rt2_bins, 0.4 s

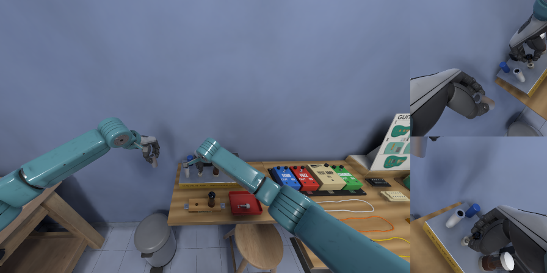R 591 13 105, 0 0 -100, 98 21 0, 13, tips 15 30 124, 24 57 125, 6 58 125. L 567 213 198, 0 0 -100, -98 21 0, 19, tips 16 -29 124, 24 -63 125, 6 -63 125. Base. Camera 132 -2 608, 82 -2 -57, -2 -100 0

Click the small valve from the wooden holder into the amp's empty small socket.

0 131 128 120 123 137 128 255 128 128 128 128 128 128 128 128 128 128 128 128 128 128 128 245 127 128 128 128 128 128 128 128 128 128 128 128
